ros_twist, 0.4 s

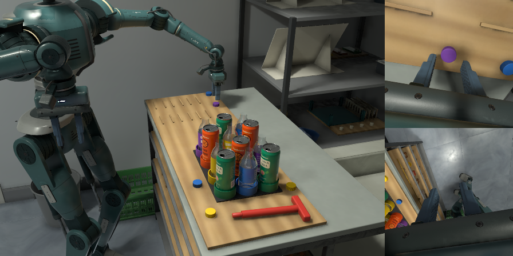R 361 -429 332, 0 0 -100, -85 -53 0, 36. L 450 538 65, 0 0 -100, -53 85 0, 44. Base. Camera 888 -1073 763, -29 84 -46, 95 32 -2

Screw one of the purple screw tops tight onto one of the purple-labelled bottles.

right_twist: {linear: {x: 0.000, y: 0.000, z: 0.000}, angular: {x: 0.00, y: 0.00, z: 0.00}}
right_gripper: {position: 0.036}
left_twist: {linear: {x: 0.003, y: -0.001, z: -0.031}, angular: {x: 0.00, y: 0.00, z: 0.00}}
left_gripper: {position: 0.044}
cmd_vel: {linear: {x: 0.000, y: 0.000}, angular: {z: 0.000}}
